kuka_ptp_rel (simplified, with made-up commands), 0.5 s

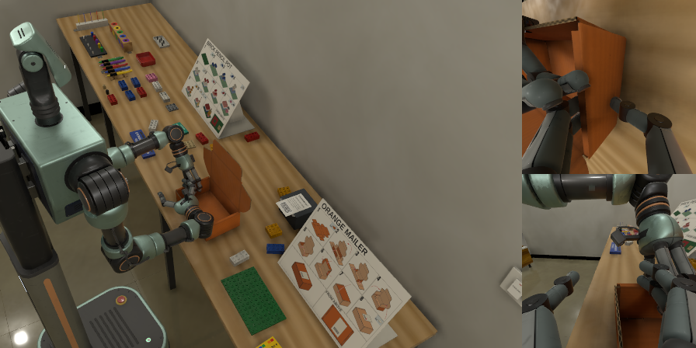R joints -1 -8 77 77 -81 -16, 417 54 848, 9 99 -12, 99 -9 6, 83, tips 0 -51 145, 12 50 146, -12 48 146. L joints 17 -7 76 29 -91 -91, 511 50 794, 1 -58 -82, 7 81 -58, 5, tips 0 9 142, 12 -13 145, -12 -14 145. Torso joints 745. Base. Camera -194 -1079 2158, 49 53 -69, 77 -63 6

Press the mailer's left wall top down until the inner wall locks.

R: PTP_REL {A1 0.58, A2 0.17, A3 -1.66, A4 0.34, A5 0.28, A6 -1.01}
R: GRIP(87.2)
R: SET_middle({middle_x 0.0, middle_y 3.2, middle_z 0.3})
L: PTP_REL {A1 0.14, A2 0.02, A3 -0.17, A4 0.03, A5 0.00, A6 0.02}
L: GRIP(0.0)
L: SET_middle({middle_x 0.0, middle_y 1.2, middle_z -0.1})
